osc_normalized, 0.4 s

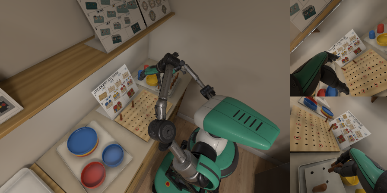R 533 -446 1004, 10 10 -99, 65 75 14, 9, tips 15 37 126, 21 61 126, 2 60 126, -10 40 66, -21 39 60. L 485 -59 1326, 0 0 -100, -100 0 0, 96, tips 15 12 123, 21 -106 124, 4 -106 125, -13 -107 122, -28 -104 102. Base. Camera 190 495 1895, 34 -56 -75, -83 -55 4

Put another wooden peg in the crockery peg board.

[-0.045, 0.581, 0.014, 0.011, -0.003, -0.142, 1.00, 0.000, 0.000, 0.000, 0.000, 0.000, 0.000, 0.000, 0.000, 0.000, 0.000, 0.000, 0.000, 0.000, 0.000, 0.000, 0.000, 0.000, 0.000, 0.000, 0.000, 0.000, -1.00, 0.000, 0.000, 0.000, 0.000, 0.000, 0.000, 0.000, 0.000, 0.000, 0.000, 0.000, 0.000, 0.000, 0.000, 0.000, 0.000, 0.000, 0.000]
